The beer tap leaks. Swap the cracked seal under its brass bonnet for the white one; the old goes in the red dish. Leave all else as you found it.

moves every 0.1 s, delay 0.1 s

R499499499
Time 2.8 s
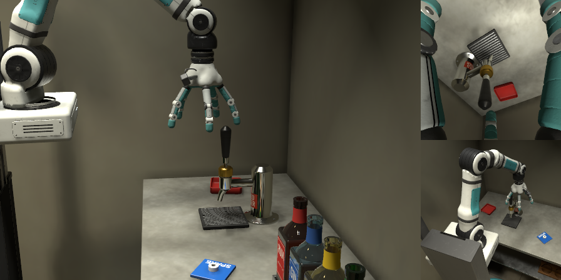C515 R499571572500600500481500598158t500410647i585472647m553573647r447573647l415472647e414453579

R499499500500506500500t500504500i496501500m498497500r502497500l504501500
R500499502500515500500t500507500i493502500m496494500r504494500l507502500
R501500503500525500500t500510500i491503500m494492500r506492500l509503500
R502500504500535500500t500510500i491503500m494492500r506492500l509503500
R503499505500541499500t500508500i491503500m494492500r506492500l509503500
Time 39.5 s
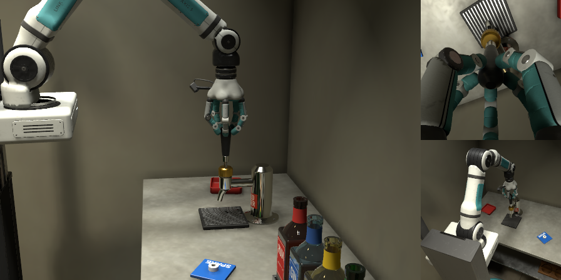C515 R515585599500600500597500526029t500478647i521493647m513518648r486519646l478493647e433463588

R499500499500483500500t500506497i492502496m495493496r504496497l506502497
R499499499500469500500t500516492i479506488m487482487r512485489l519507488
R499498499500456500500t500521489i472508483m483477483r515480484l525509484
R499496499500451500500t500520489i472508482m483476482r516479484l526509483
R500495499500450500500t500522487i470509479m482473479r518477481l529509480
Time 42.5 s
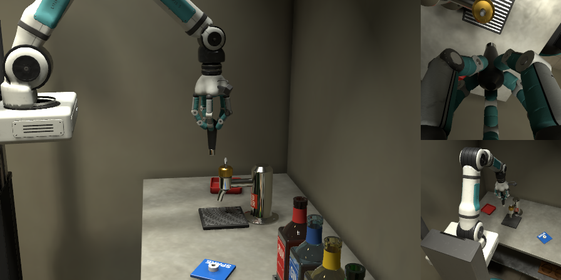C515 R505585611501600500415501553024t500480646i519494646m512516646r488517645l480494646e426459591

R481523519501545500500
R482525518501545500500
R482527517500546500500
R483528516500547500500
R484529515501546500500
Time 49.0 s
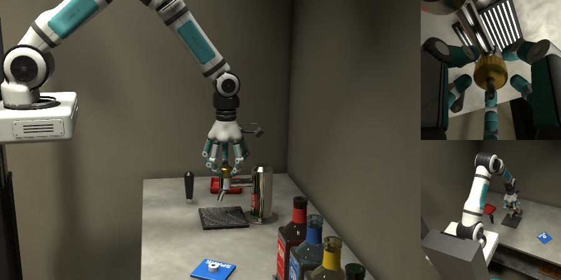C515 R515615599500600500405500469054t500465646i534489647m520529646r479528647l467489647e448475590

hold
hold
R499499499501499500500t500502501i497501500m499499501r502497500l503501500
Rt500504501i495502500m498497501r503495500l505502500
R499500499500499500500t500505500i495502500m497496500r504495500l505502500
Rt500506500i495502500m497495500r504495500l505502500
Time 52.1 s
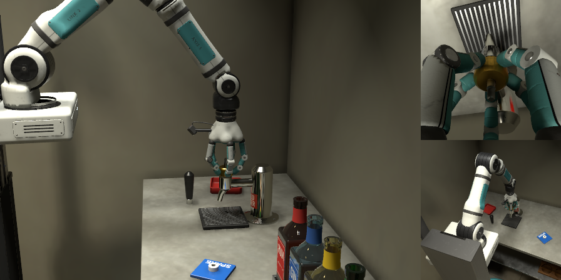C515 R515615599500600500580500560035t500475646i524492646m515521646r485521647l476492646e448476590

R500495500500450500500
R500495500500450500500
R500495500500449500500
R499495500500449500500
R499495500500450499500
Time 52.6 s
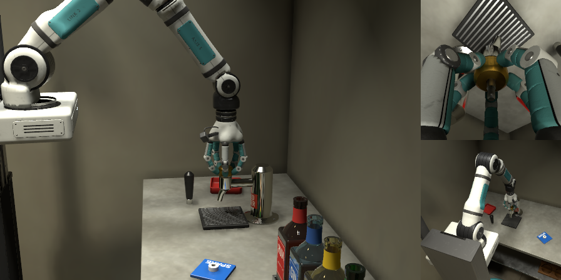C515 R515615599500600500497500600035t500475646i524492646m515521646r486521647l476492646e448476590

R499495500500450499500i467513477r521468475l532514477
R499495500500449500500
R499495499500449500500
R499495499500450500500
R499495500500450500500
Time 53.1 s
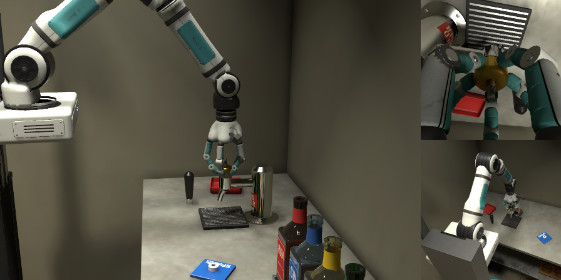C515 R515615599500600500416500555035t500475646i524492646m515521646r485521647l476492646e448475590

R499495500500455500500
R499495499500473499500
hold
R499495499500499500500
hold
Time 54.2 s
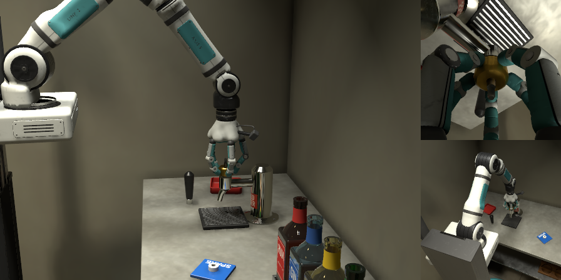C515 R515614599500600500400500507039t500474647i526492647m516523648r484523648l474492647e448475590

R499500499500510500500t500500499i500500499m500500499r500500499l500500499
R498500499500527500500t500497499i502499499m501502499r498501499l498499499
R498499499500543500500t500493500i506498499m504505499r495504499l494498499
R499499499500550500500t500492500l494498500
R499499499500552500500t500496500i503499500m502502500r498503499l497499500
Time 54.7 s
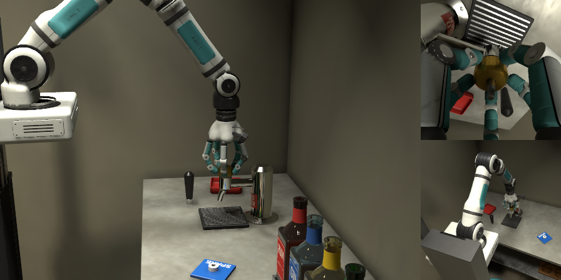C515 R515614599500600500415500553048t500468646i530490646m519526646r481526647l470491646e448475590

R499499500500552500500r500501500
R499499500500552500500t500501500
R499499499500552500500
R499499499501552500500r500499500
R499499499501551500500
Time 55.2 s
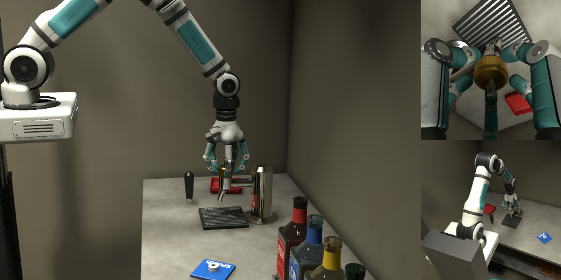C515 R515614599500600500499500600051t500466646i532490646m520527646r480528646l468490646e448475590

R499499499500551500500
R499499499500552500500
R499499499500552500500
R500499499500552500500
R500499499500552500500
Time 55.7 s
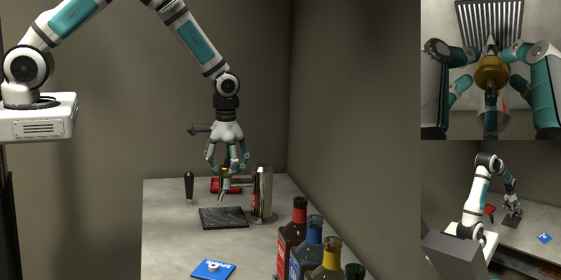C515 R515614599500600500583500556051t500466646i532490646m520527646r480527646l468490646e448475590

R499499499500551500500
R499499500501551500500
R499499500501552500500
R499499499500552500500
R499499499500552500500
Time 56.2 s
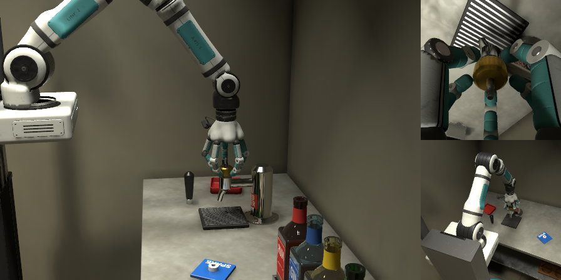C515 R515614599500600500592500461051t500466646i532490646m520527646r480527646l468490646e448475590

R499499499500552500500
R499499499500552500500
R499499499501551500500
R499499499501551500500
R499499499500552500500
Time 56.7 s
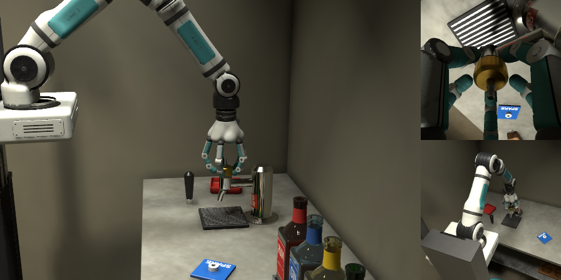C515 R515614599500600501518501402051t500466646i532490646m520527646r480527646l468490646e448475590

R500499499500552500500
R499499499500552500500
R499499499500552500500
R499499500500551500500
R499499500500551500500
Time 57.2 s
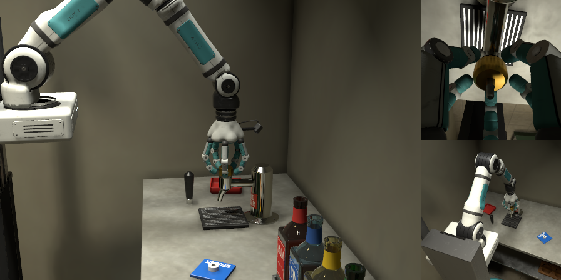C515 R515614599500600500427500431051t500466646i532490646m520527646r480527646l468490646e448475590

R499500499500538500500
R499499499500517500500
hold
hold
Rt500499500i501500500m500501500l499500500
Rt500503500i498501500m498498500r502497500l503501500
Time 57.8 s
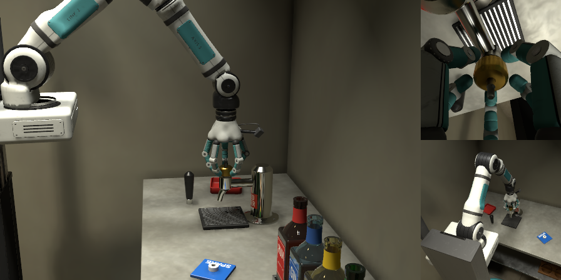C515 R515614599500600500405500469051t500466646i532490646m520527646r480527646l468490646e448475590

R500500499500499500500t500504500i497501500m498497500r503496500l504501500
R500500499500498500500
R499499499t500504500i496501500m498497500r503496500l504501500
R499499499500498500500t500504500m498497500r503496500l504501500
R499499499500497500500t500504501i496501501m498497501r501500500
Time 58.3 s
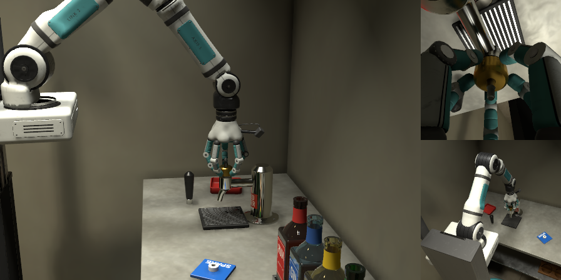C515 R515614599500600500406500467042t500471646i528491646m517524646r483523647l473491646e448476590

R499499499500491500500t500499500i496501500m498497500r500501499l504501500
R499499499500483499500t500501500i499500500m500499500r501498499l501500500
R499499499500468499500t500511495i487504493m492489493r510486493l513505493
R499499499500454500500t500520490i474508485m484478485r517476485l526510485
R499499499500449500500t500526485i467511477m479471476r522471477l534513476
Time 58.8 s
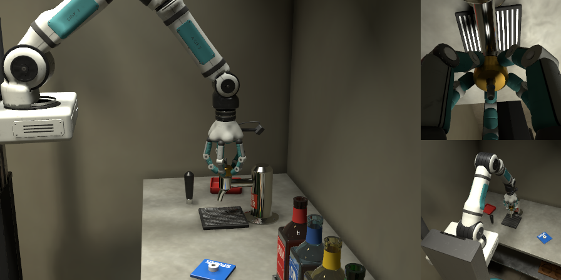C515 R515615599500600500425500434036t500474646i525492646m515522646r484521646l475490646e448475590

R499498499500448500500m480471477l533513477
R499498499500447500500t500524486
R499498499500447500500l532513478
R500498499500448500500i469511479
R500498499500448500500
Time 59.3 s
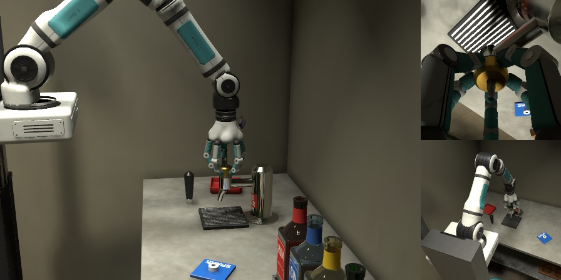C515 R515615599500600500515500401035t500475646i524492645m515521646r485521646l476491646e448475590

R500498499500447500500
R500497499500447500500
R500496499500448500500
R500496499500448499500
R500495499500447499500
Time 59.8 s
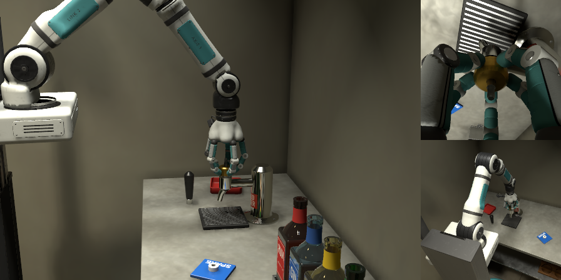C515 R515614599500600500591500460035t500475646i524492645m515521646r485521646l476491646e448476590

R500495499500447500500m481471478r520471477l531514478
R500495499500447500500
R500495499500448500500
R500495499500448500500
R500495499500447500500
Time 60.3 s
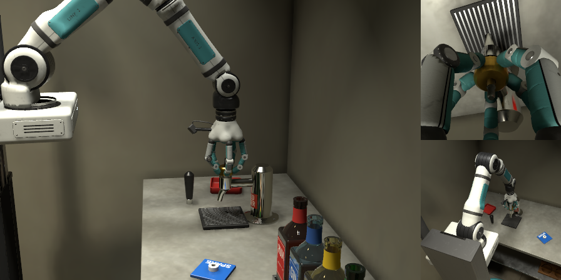C515 R515614599500600500583500555035t500475646i524492645m515521646r485521646l476491646e448475590

R500495499500447499500
R500495500500448499500
R500495500500448500500
R499495499500447500500
R499495499500447500500
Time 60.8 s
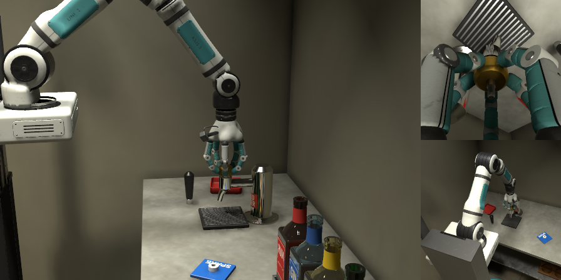C515 R515614599500600500498500600035t500475646i524492645m515521646r485521646l476491646e448475590

R499495500500447500500
R499495500500448500500
R499495499500448499500
R499495499500447499500
R499495499500447500500i469512479m481471478r519470476
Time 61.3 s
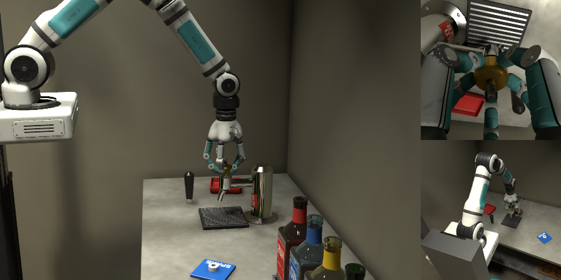C515 R515614599500600500414500552035t500475646i524492645m515521646r485521646l476491646e448475590

R499495499500458500500
R499495499500479500500
R499495499500494500500
hold
hold
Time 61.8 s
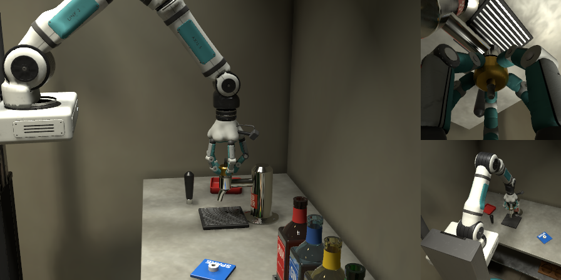C515 R515614599500600500400500505035t500475646i524492645m515521646r485521646l476491646e448475590

R499496499t500514493i482507490m489483490r512482489l519508490
R499497499500501500500t500501499i498501499m499498499r501498499l502501499
R499498499500502500500t500499500i501500500m500501500r499500500l499500500
R499499499500502500500
R499499499500505500500t500500499m500500499r500500499
R499500499500511500500t500499499i500500499l500500499
R499500499500527500500t500496500i504499500m502503500r498502500l497499500
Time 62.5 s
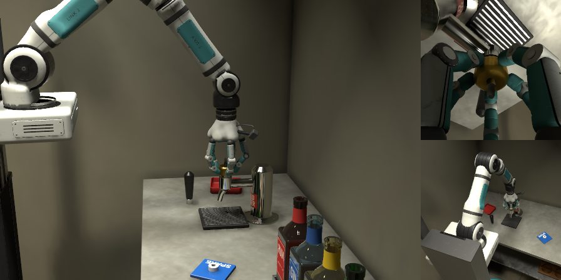C515 R515614599500600500400500510040t500473646i526491646m516523646r484523646l474490646e448475590

R499499499501543500500t500494501i506498500m503504500r497503500l494498500
R499499499501550500500r496504500l495499500
R498499499500551500500r498502500l497500500
R498499500500552500500
R499499500500552500500
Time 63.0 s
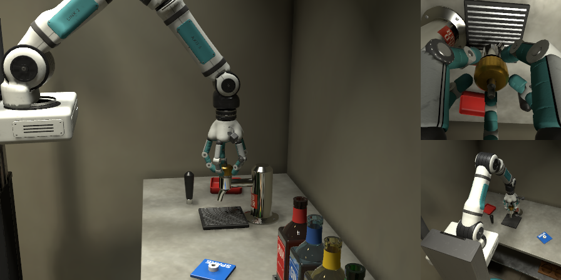C515 R515614599500600500435500576050t500467646i532489646m519527646r480527646l469489646e448475590

R499499499500551500500
R499499499500551500500
R499499499500552500500i500500501m500500501
R500499499501552500500
R500499499501552500500
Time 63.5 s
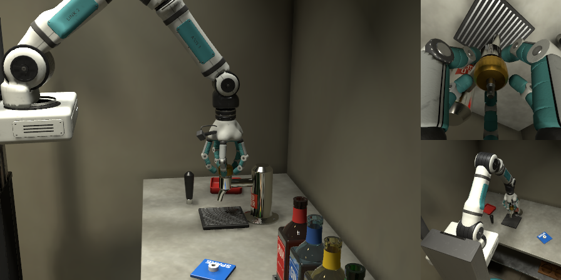C515 R515614599500600500528500596051t500467646i532489646m519527646r480527646l469490646e447475590

R499499499500552500500
R499499499500552500500
R499499500501552500500
R499499499501551500500
R499499499500551500500
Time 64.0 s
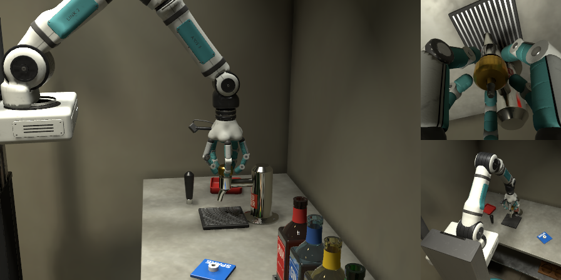C515 R515614599500600500596500529051t500467646i532489647m519527647r480527646l469490646e448475590

R499499499500552500500
R499499499501552500500
R499499499501552500500
R499499499500552500500
R499499499500551500500
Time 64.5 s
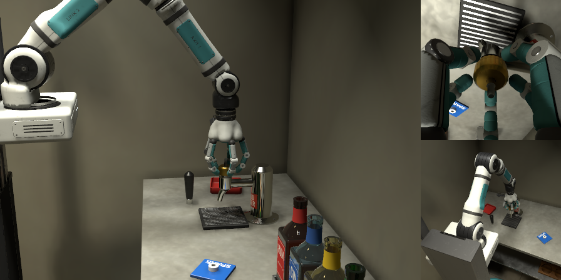C515 R515614599500600500577500436051t500467646i532489647m519527647r480527646l469490646e447475590

R500499500500551500500
R500499499500552500500
R499499499501552500500
R499499499501552500500
R499499499500552500500
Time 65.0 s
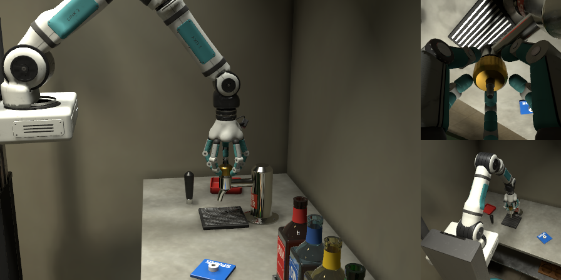C515 R515614599500600500488500401051t500467646i532489647m519527647r480527646l469490646e448475590

R499499499500551500500
R499500500500551500500
R499499499500552500500
R499499499500538500500
R499499499500517500500
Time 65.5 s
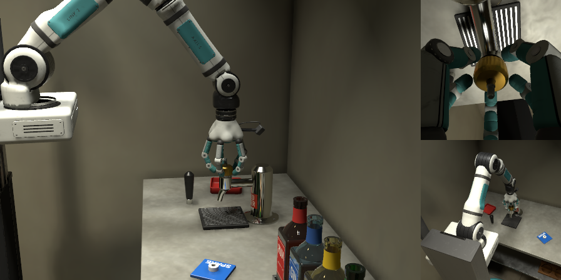C515 R515614599500600500411500455051t500467646i532489647m519527647r480527646l469490646e448475590

hold
hold
R499499499500499500500t500502501i497501500m499497500r501499501l501501501
R499499499500498500500t500504501i495502500m497495500r502497501l504501501
Rt500505500i495502500r503496500l504502500
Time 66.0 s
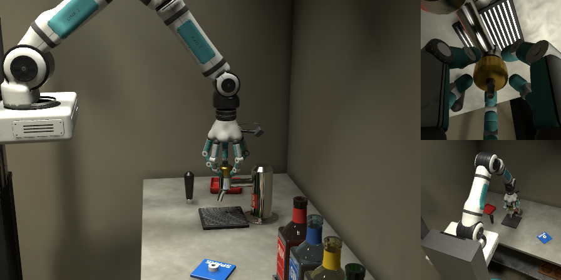C515 R515614599500600500405500469050t500467647i532489647m519527647r480527646l469490646e448475590

R500499500500499500500t500506500i495502500m496495500r504495500l506502500
R500499500500498500500t500506500i495502500m496495500r504495500l506502500
R499499499500497500500t500506500i494502500m499499500r503496500l505502500
R499499499500491499500t500506497i492502497m495493496r505493497l507502497
R499500499500483500500t500516491i479506488m487481487r513482488l521507488
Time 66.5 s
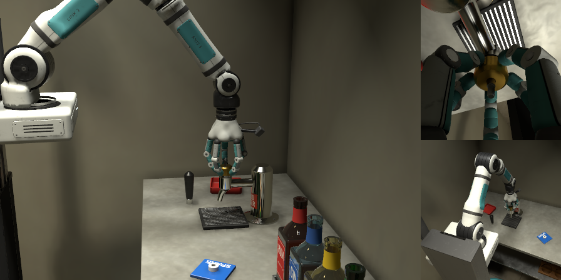C515 R515614599500600500406500465039t500474648i526492648m516523648r483523648l474492648e448475590

R499500499500468500500t500524485i468510478m480471478r521472478l532511478
R499499499500454500500t500527483i465511475m479469475r522470475l534512475
R499498499500449500500t500526484i466510476r522471476l533512476
R499498499500448500500l533513477
R499498499501447500500t500525485i466509477
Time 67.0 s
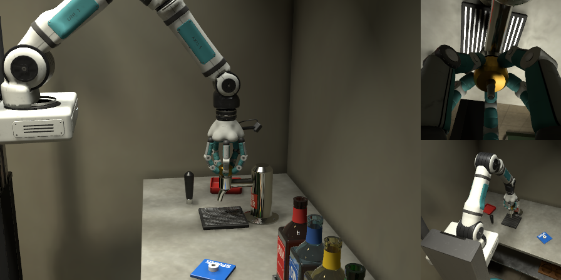C515 R515614599500600500448500415035t500476646i524493646m514521646r484521646l476491646e448475590

R499498499501447500500
R499498498500447500500
R499498498500447499500
R499498499500448500500
R500497499500448500500
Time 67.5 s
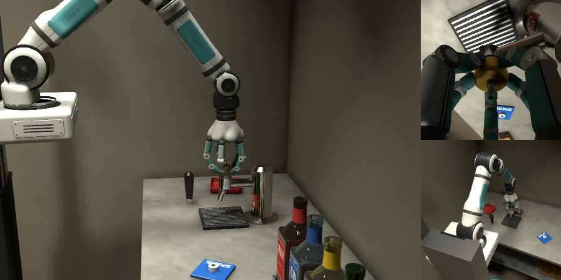C515 R515614599500600500544500410035t500476646i524493646m515521646r485522646l476492646e448475590

R500496499500447500500
R500496498500447500500
R500495499500448500500
R500495499500448499500i466508476m480469476l532514476
R500495499500447499500
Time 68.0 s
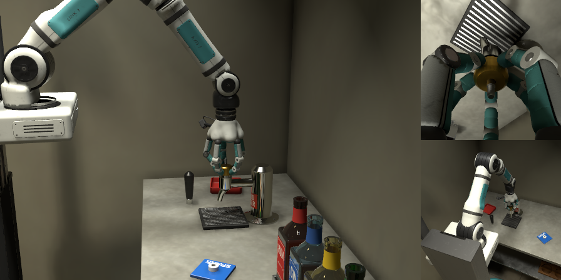C515 R515614599500600500599500489035t500476646i524493646m515521646r485522646l476492646e447475590

R500495499500447500500
R500495499500448500500
R500495499500448500500
R500495499500447499500
R500495500500447499500
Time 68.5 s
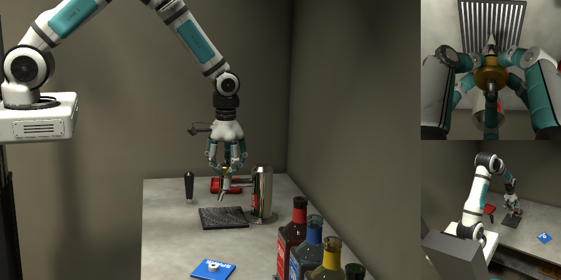C515 R515614599500600500563500578035t500476646i524492646m515521646r485522646l476492646e447475590

R500495500500447500500
R500495500500447500500i466509476r520470476l532513477
R500495500500448499500
R499495500500448499500
R499495500500447499500
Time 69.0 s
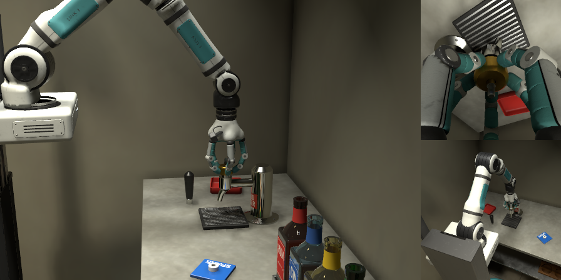C515 R515614599500600500468500595035t500475646i524492646m515521646r485522646l476492646e447475590

R499495500500447500500
R499495500500448500500
R499495500500448499500
R499495500500457499500
R499495499500478500500
